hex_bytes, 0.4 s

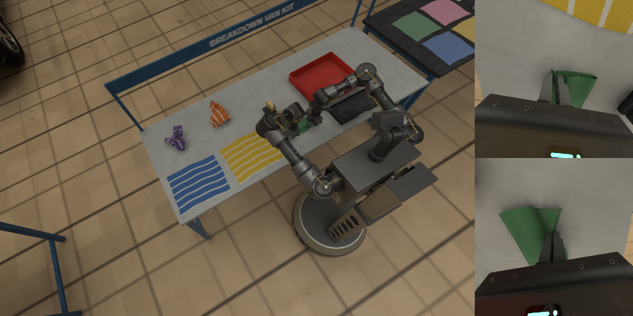R 356 1388 917, 0 100 0, 45 0 -89, 2. L 209 1394 834, 0 100 0, -51 0 86, 8. Base. Camera 1407, -8 89 45, 100 9 0

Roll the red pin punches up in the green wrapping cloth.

800800800800800800F4980180A800800800800F3E800800800
